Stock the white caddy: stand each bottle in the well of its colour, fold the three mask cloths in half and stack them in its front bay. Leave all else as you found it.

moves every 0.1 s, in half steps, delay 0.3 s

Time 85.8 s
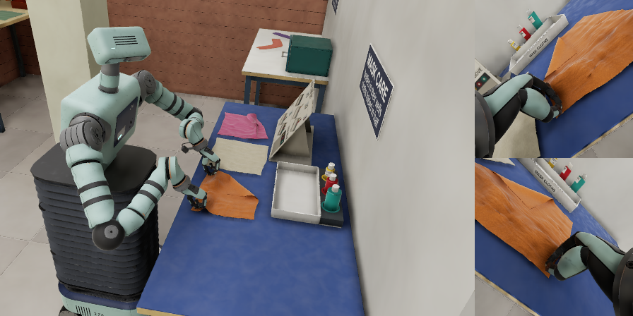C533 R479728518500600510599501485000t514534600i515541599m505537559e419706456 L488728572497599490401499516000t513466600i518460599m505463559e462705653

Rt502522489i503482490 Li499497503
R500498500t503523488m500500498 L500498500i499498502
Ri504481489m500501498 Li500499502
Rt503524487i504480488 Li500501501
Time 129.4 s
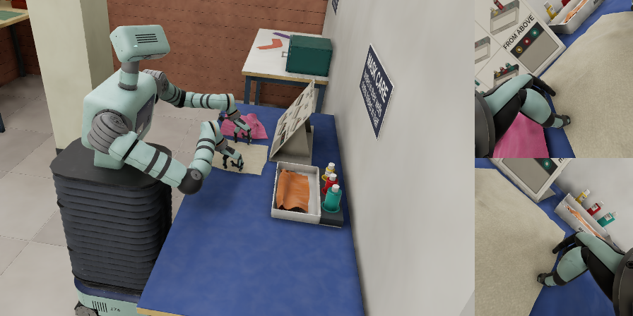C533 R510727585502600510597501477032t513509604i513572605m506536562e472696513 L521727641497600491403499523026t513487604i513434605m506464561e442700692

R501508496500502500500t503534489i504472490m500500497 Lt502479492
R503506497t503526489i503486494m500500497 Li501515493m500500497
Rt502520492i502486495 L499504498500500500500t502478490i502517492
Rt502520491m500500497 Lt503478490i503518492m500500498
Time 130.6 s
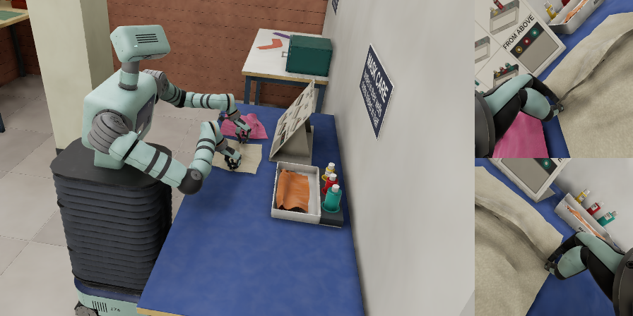C533 R511727585502599510597501477000t512532602i515543601m506537554e472696513 L521727640497599490403499522000t513468602i515456602m506462553e442700692

R509422498499496496500t502515494i501490496e522458501 L507422496499498494500t502485494e527470508
R515410495499496494500e533434497 L513410495499498494500i502511496e539458511
R526406496498496491500e533424497 L524406495497496493500t502485495e546454506
R536408494498496491500t502515495i501491496 L532406495497496493500e549454501
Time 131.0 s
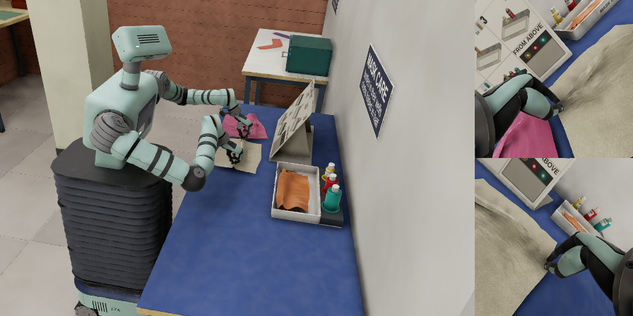C533 R512718585503600509598499480000t513532603i515543603m506538553e474693513 L523719640499599490402501520000t513468603i514456603m506462553e444697694

R543410491499498494500t502514495 L539410493500498492500
R545420490499498494500 L539422493500498492500
R541436491499496494500 L532434493497496493500i502512495
R530452495499496494500 L526450494499496494500
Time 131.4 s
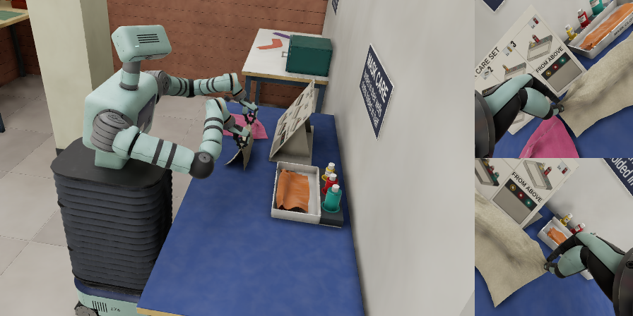C533 R519698584508599508598493483000t513532604i515543603m506538553e480679513 L529699639505599489402507518000t513468604i514456604m506462553e453687696

R519466496 L517466496
R509480496 L507480497
R503492497500500498500 L500490498499500498500
R499496498
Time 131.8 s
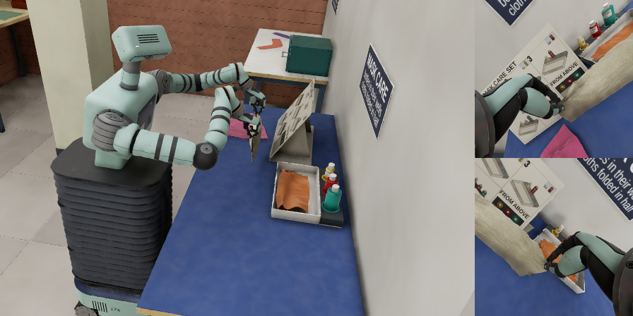C533 R528686583512599508598490485000t513532604i515544603m506538553e483670514 L537686638509599489402511515000t514468604i516456604m506462553e462678694

R496498499500500498500
hold
hold
hold
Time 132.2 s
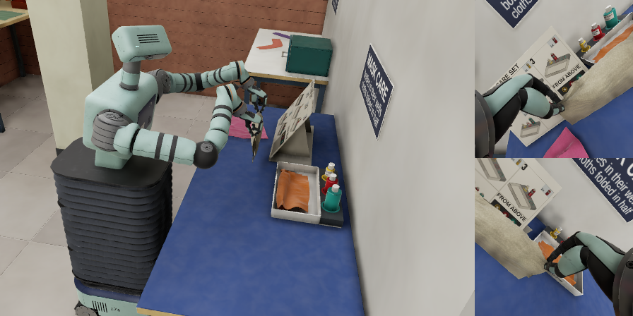C533 R529684582513599508598489485000t513532604i515544603m506538553e483669514 L538684638510599488402512515000t514469604i516456604m506462553e463677694

hold
hold
hold
hold
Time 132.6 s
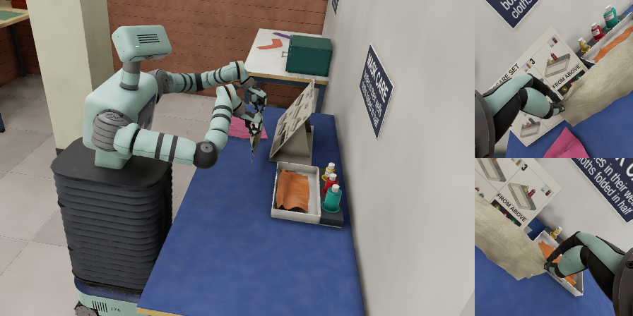C533 R529685582513599508598488485000t513532604i515544603m506538553e483669514 L538685638511599488402512515000t514469604i516456604m506462553e463678694

hold
hold
R499496487 L501496488
R500496475 L501498476
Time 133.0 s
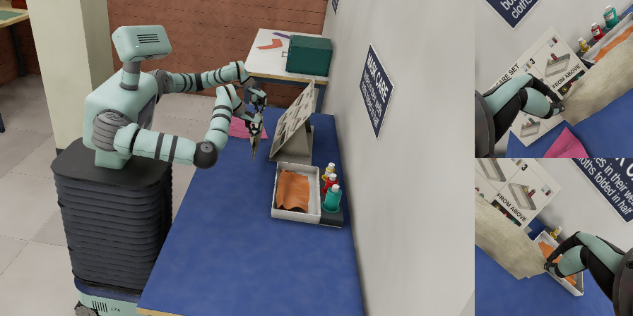C533 R529685582513599508598488485000t513532604i515544603m506538553e483669514 L538685638510599488402512515000t514469604i516456604m506462553e463678694

R502498455 L502498457e533504475
R504498437 L504496439501500502500e545506465
R506498419 L507496417e558504452
R510498404500500502500 L510498404e563508441
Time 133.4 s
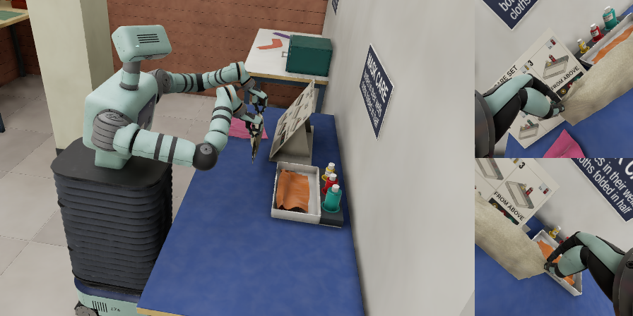C533 R530684579513599508598488485000t513532604i515544603m506538553e483669511 L538685635510599488402512515000t514469604i516456604m506462553e465677693

R515498399 L515498399
R521498400 L523498399
R531500402 L531500402
R538502406 L538502408500500502500
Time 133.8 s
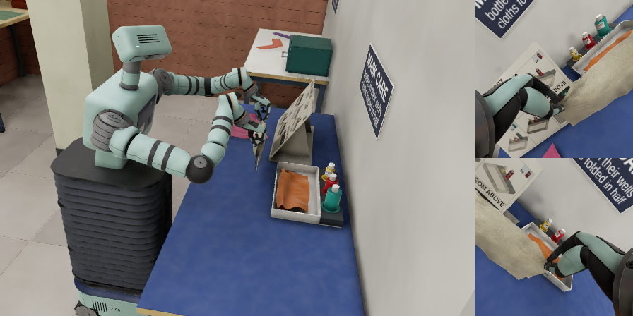C533 R532685560512599508598489485000t513532604i515544603m506538553e480672497 L541685616509599489402511515000t514469604i516456604m506462553e477678683

R547506412500502502500 L547506412
R551510419 L551510419
R548518433500500502500 L548518433500500500500
R541528446501500502500 L543528448500500502500
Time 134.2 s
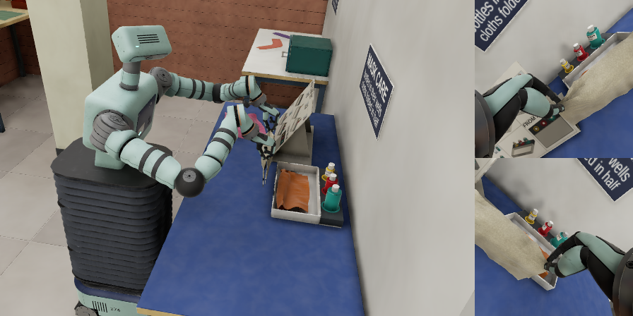C533 R540686539512599508598490485000t513532604i515544603m506538553e474674483 L549686595508599489402509515000t514469604i516456604m506462553e490678665

R537536463501500504500 L537540463499500504500
R534544477501500506500 L536548478499500506500
R536550488501500506500 L537554490501500506500
R539554493501500504500 L540554495501500504500
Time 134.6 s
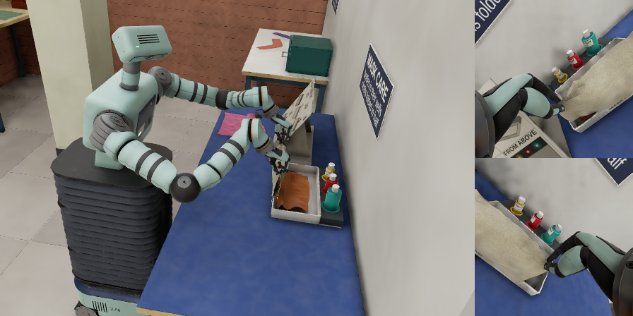C533 R551691525509599509599493485000t513532604i515544603m506538553e471676478 L559692581506599490401507515000t514469604i516456604m506462553e496678649

R543550493500500502500 L544552496499500504500
R545546494 L546550496
R546542494 L548546499499500498500
R546538494499500494500 L548542499497500493500
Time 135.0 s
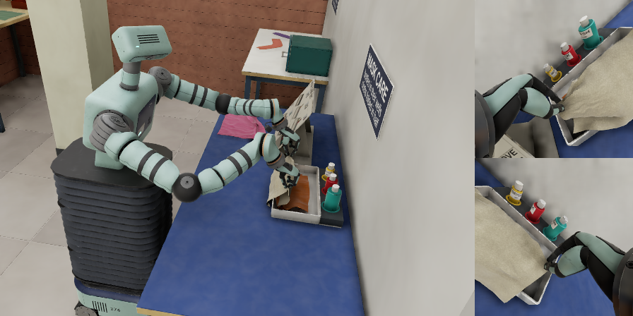C533 R559703522504599510599498485000t513532604i515543603m506538553e472678482 L568703577501600491401502515000t514469604i516456604m506462553e497680641

R544534496498500489500 L546538496498500489500
R540534495497502485500 L542536497497500485500
R536530496498500483500 L537534500497500485500
R529526498498500483500 L531532501497500485500
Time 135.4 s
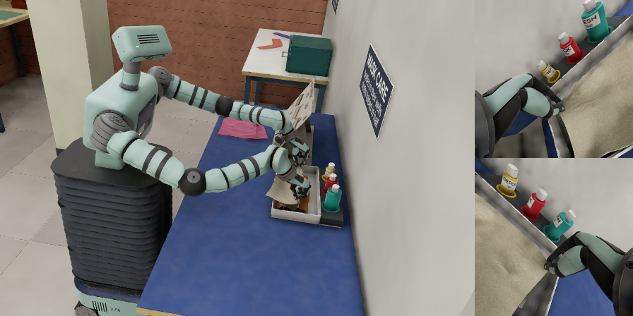C533 R571713520505599509599496485000t513532604i515543603m506538553e476679490 L579714576502599490401504515000t514469604i516456604m506462553e498680633

R521522499497500487500 L522526501497500485500
R512516501498500489500 L514522501498498489500
R506510501500500492500 L506514501497498493500
R500506500 L500506502499500496500
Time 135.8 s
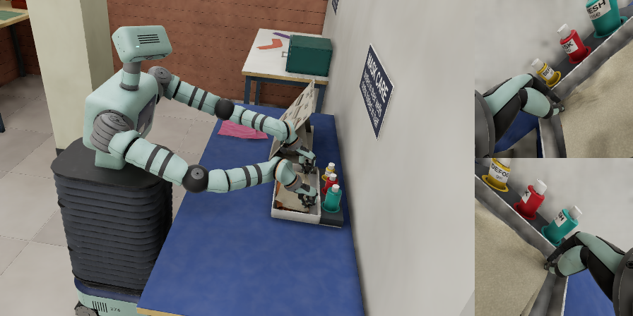C533 R579721519516598507598485485000t513532604i515544603m506538553e477680496 L588721575513599488402514516000t514469604i516456604m506462553e497680626

hold
R496496501499500498500 L495498503500500498500
hold
hold
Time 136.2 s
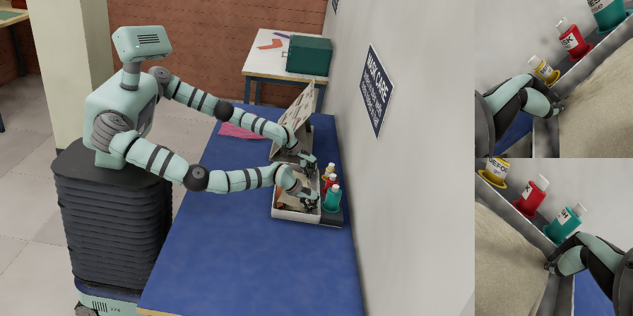C533 R581724519520598507597481485000t513532604i515544603m506538553e478681498 L590724574517598488403519515000t514468604i516456604m506462553e497681624

hold
hold
R495496503 L495496503
hold
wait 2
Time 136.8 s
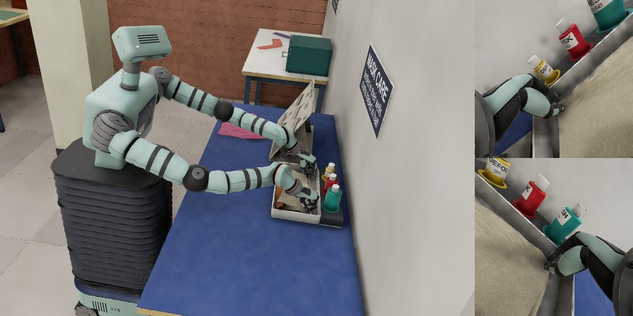C533 R581724519521598506597480485000t513532604i515544603m506538553e477681498 L590724575518598488403519515000t514468604i516456604m506462553e497681624

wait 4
Rt502512495i501492497 Lt500486495i500510496
Rt501505498i500499500m500499503 Lt500494497i499503498m500501504
Rt500496500i498507502m500500505 Lt499504500i498494501m500502506
Rt500492501i498511502m500498507 Lt499508500i498490501m500500506
Rt500491501i497511502m499499506 Lt499509501i498490501m500500504
Rt500494501i499506501 Lt500506501
Lt500502500i499498500m499500502
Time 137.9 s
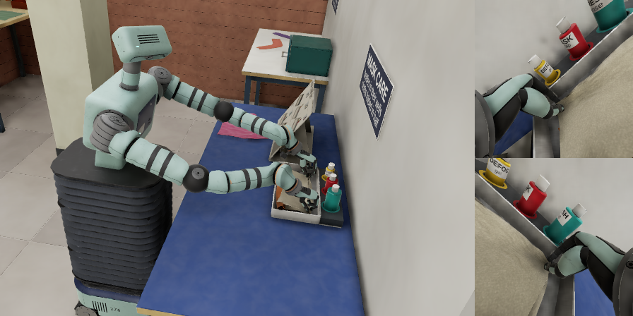C533 R581724519521598506597480485000t513532603i515545604m506537555e477681498 L590724575518598488403519515000t513469604i515454604m506464556e497681625

Rm500501502
R494490501 L493490503m500500502
R492480500 L491480502m500500502
R485468503t500498500i500502500 L485468503t500503500i500498500
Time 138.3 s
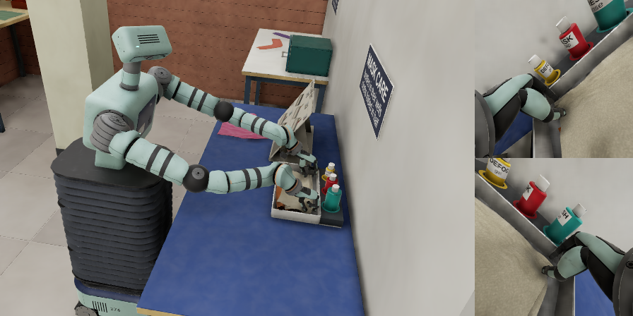C533 R581724519521598506597480485009t512524604i513555606m505536561e477681498 L590724575518598488403519515010t513476605i513445605m506464560e497681625

R474454504 L474454504
R460444505t500496500i500504500 L459444509t500506500i500494500
R442442509t500495500i500505500 L442442511
R428448516501500502500t500497500i500504500e478508454 L427450516500500502500t500505500i500495500
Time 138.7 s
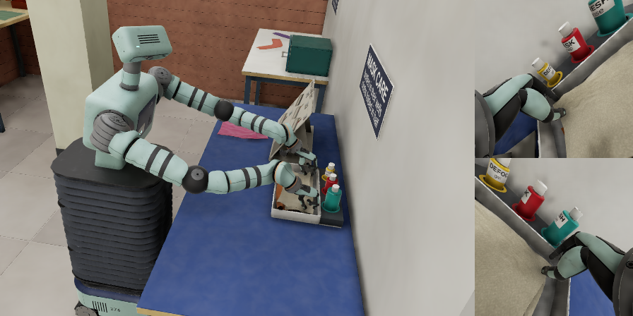C533 R580720519521598506597480485010t513523605i513555606m505537563e477681496 L588721575518598488403519515010t513476604i513445605m505464562e497682627

R421462521503500505500t500495500i500505500e478508460 L417462520499500504500t500504500i500496500
R418478526503500507500t501497500i500503500 L412476525501500506500t500504500i500497500e483518558
R417488532500500508500t501496500i500503500 L409488530502500509500e481516557
R416494534500500510500t500497500i500503500 L408496534502500511500t500502500i500498500
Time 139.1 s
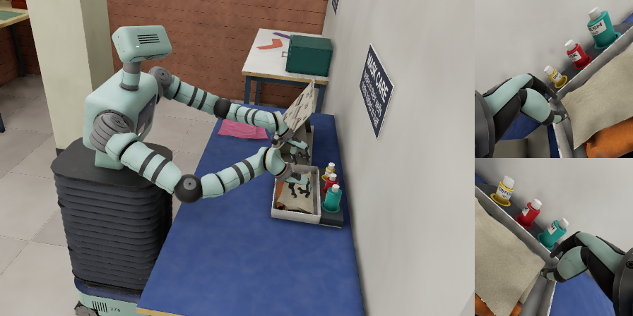C533 R569709521521598507597480485017t512519605i513560606m505537563e472683485 L577710577518598488403520515018t512482604i513439605m505464562e495685639

R418496536502500511500i500502500 L408498534500500510500
R418498536502500511500t500498500i500502500 L408498534500500510500t500502500i500498500
R418498536502500509500 L408498534502500511500
R418498536502500509500t500498500 L408498534502500511500
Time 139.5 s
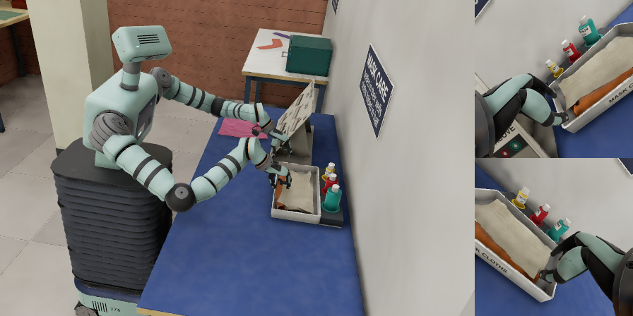C533 R551706528517598507598485485023t513515605i513564606m505537563e467687479 L557707584514598488402515515023t512485604i513436605m505464562e490690653

R416500536502498511500t500499500 L408498534502500511500i500499500
R418500536502498511500t500498500i500501500e498504501 L408498534502500511500t500501500i500499500
R418500536502500511500t500499500 L408498534502500511500
R423498533502500511500t500499500i500502500 L413498531502500511500t500502500i500499500
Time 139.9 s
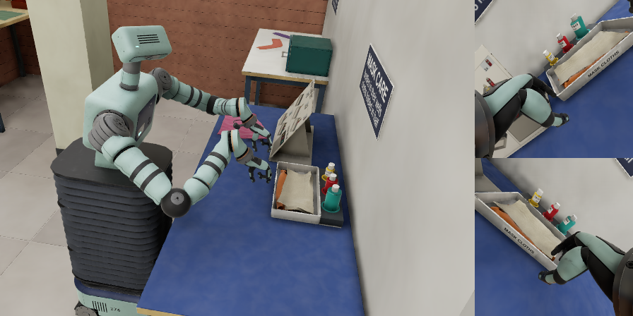C533 R533706536511599509598491484025t513513605i513565606m505537563e464691478 L537707592508599488402510515025t512487604i513435605m505464562e483693664

R429498531502500509500t500499500 L422500527502500509500i500499500
R443498526500500508500 L437498522502500509500
R461498516501500506500 L458498515
R477498509 L476498507
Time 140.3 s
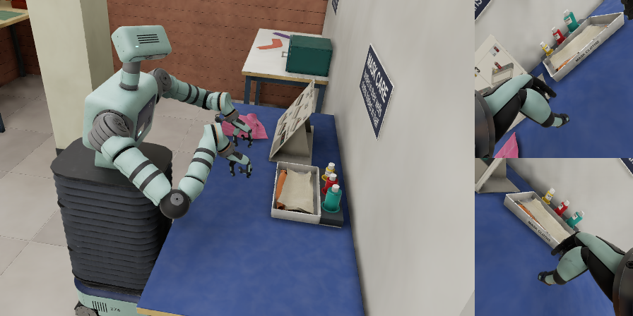C533 R515706543504599510599497485027t513512605i513566606m505537563e464692478 L517707599502599489401503515027t512488604i513434605m505464562e477691675

L489498502
hold
L498498500
hold
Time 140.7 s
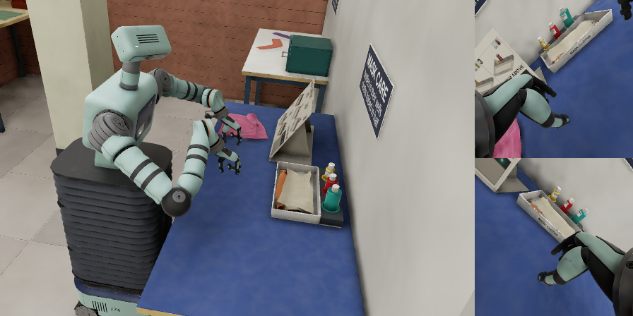C533 R506706547501599510599501485028t513511605i513567606m505537563e465691479 L508707603498599490401500515028t512489604i513433605m505464562e474688680

hold
hold
L499496498
R498498500
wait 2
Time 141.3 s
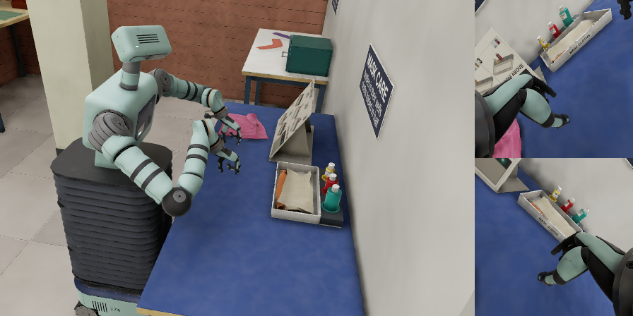C533 R506706547501599510599501485028t513511605i513567606m505537563e465691479 L507707603498599490401499515028t512489604i513433605m505464562e474688680

R498496500
B500504500
B500512500
L500498502 B499521500
B499530500
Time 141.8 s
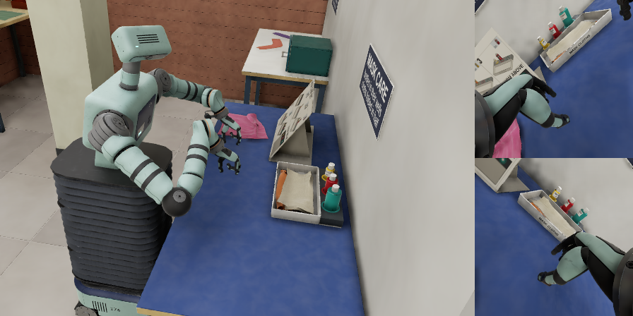C533 R506706547501599510599501485028t513511605i513567606m505537563e465691479 L507707603498599490401499515028t512489604i513433605m505464562e474688680

B499538500
B498545500
B498552500
B498557500
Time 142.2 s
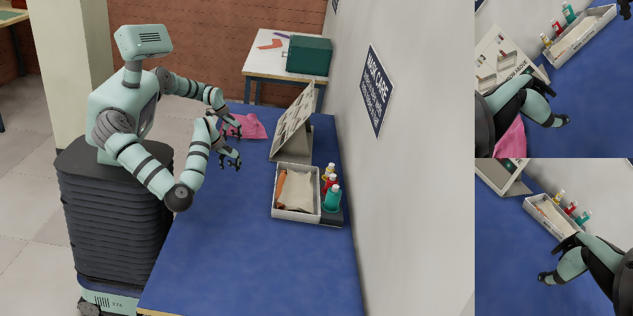C533 R507706555501599511599501485028t513511605i513567606m505537563e466691488 L508707610498600490401499515028t512489604i513433605m505464562e475688689

B498561500
B498565501
B498568501
B498568500
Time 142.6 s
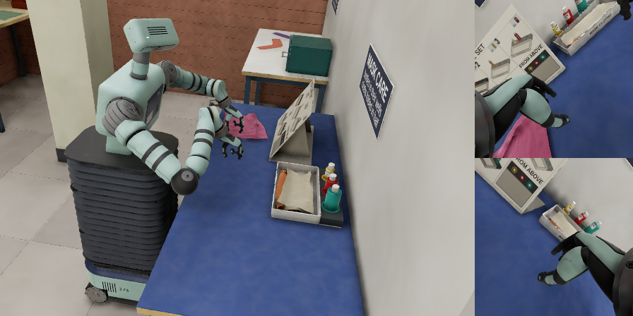C533 R509706578501599511599501485028t513511605i513567606m505537563e469691510 L511707633498599490401499515028t512489604i513433605m505464562e478688711

B497568500
B497567500
B498564500
B498559500
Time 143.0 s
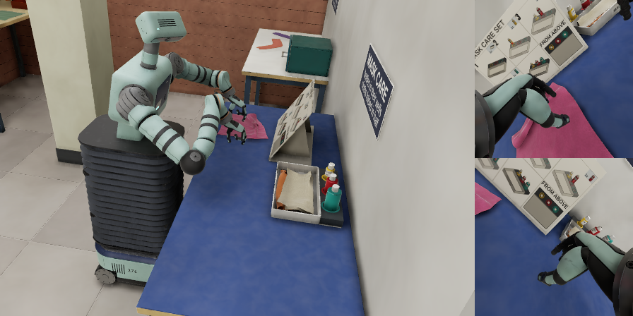C533 R513706608501599510599501485028t513511605i513567606m505537563e472691540 L515707663498599490401499515028t512489604i513433605m505464562e481688740

B498554500
B499549500
B499542500
B499534500
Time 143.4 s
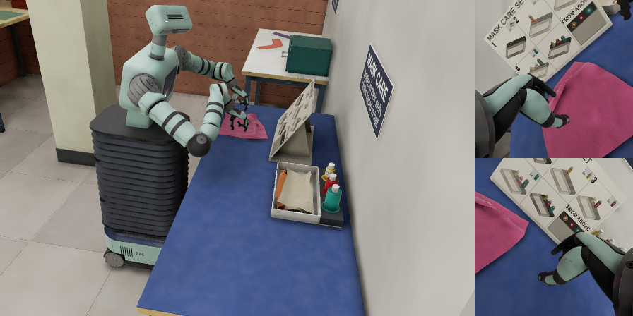C533 R516706637501599510599501485028t513511605i513567606m505537563e475691568 L518707692498599490401499515028t512489604i513433605m505464562e484688769

B499526500
B499517500
B499508500
hold
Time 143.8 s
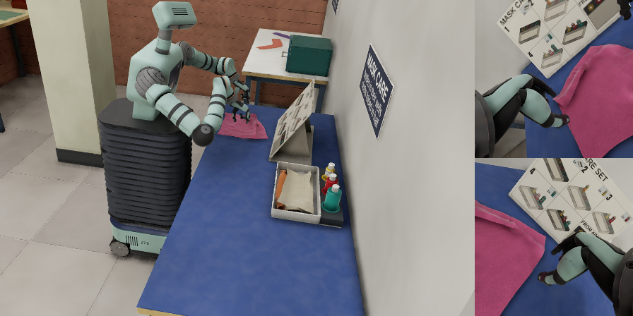C533 R519706656500599510599501485028t513511605i513567606m505537563e477691587 L520707711498599490401499515028t512489604i513433605m505464562e487688787

hold
hold
hold
hold
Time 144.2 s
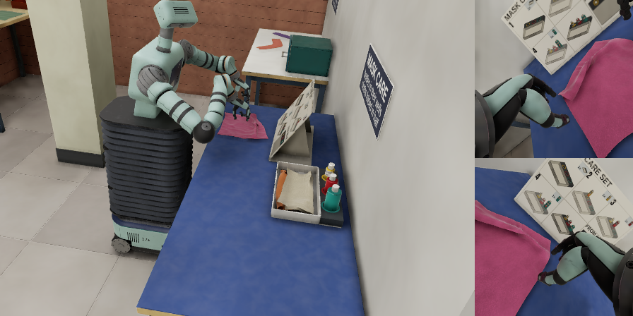C533 R519706660501599510599501485028t513511605i513567606m505537563e478691591 L520707715498599490401499515028t512489604i513433605m505464562e487688792

hold
hold
R499502498 L495506497
R499510496 L491518494
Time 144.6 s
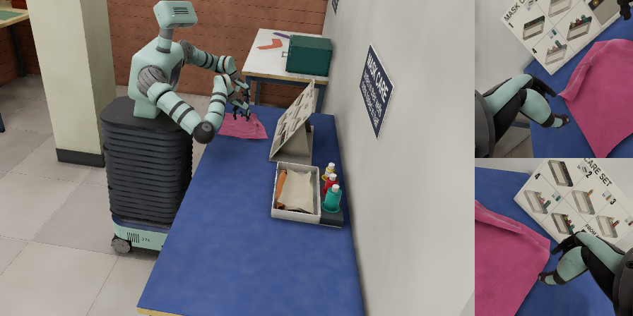C533 R519706660501599510599501485028t513511605i513567606m505537563e478691591 L520707715498599490401499515028t512489604i513433605m505464562e487688792

R501518494500502500500 L487532493
R504526493 L486546491
R504530493 L484554488
R504532493500502500500 L486552489
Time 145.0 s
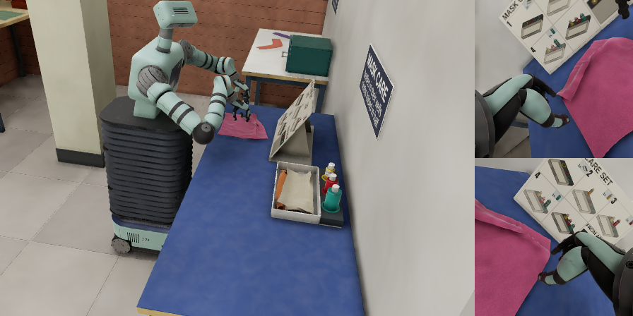C533 R519708659500599511599501485028t513511605i513567606m505537563e477692591 L520709714498599490401499515028t512489604i513433605m505464562e486690792

R503530495 L496544491
R505526497 L508534494
R505524497 L517518496
R502520499 L526506496
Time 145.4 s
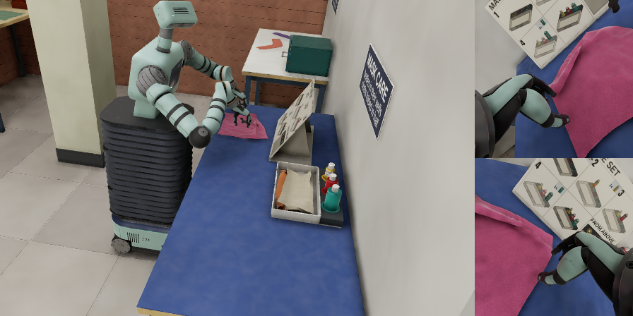C533 R520715658500599510599501484028t513511605i513567606m505537563e474696591 L517721712498599490401499515028t512489604i513433605m505464562e481698790

R500520498 L530500495
R500518498 L530498495500500500500
R502518499 L528498494
R502518500 L524500495
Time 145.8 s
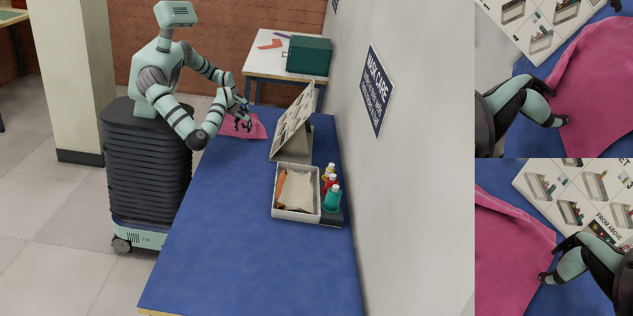C533 R522721657500599510599501483028t513511605i513567606m505537563e471699590 L521726711498599490401499515028t512489604i513433605m505464562e480701789

R500516500 L515504497
R498514500 L506508499
R498510500 L500506500
R496510499 L498508500
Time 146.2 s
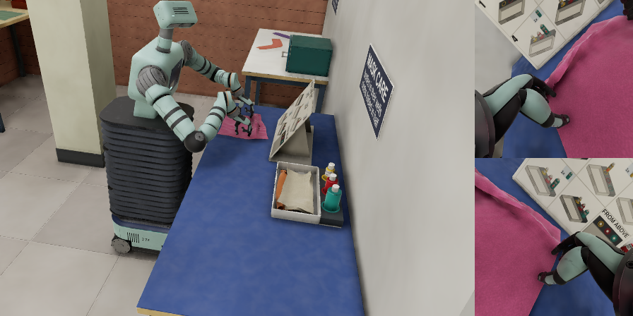C533 R523726657500599510599501483028t513511605i513567606m505537563e469701590 L528727710497599490401499515028t512489604i513433605m505464562e482700787

R498510500 Lt501500501i500498501
R500510500500500502500
Ri499498500
Rt500499500
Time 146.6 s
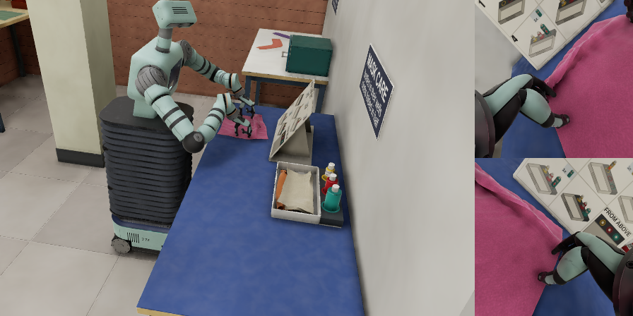C533 R522727657502599510599500483028t513512604i513568605m505537563e468702590 L528727710498599490401500515028t512489604i513434605m505464562e482701787

Rt500503500i500497500 Lt501497500i500502500
Rt500505500i500495500 Lt501495500i500505500
Lt500495500
Li500505500
Rt500501500i500499500 Lt500499500i500506500
Rt501513498i501487498m500500499 Lt500498500i500502500
Rt502526494i502475494m500500497 Lt501485497i501514497m500500499
Rt503535489i504466489 Lt502472493i503526492m500500497
Rt503535488i504470489m500500497 Lt504464488i505534487
Rt503529489i502484493m500500497 Lt504465489i504527489m500500497
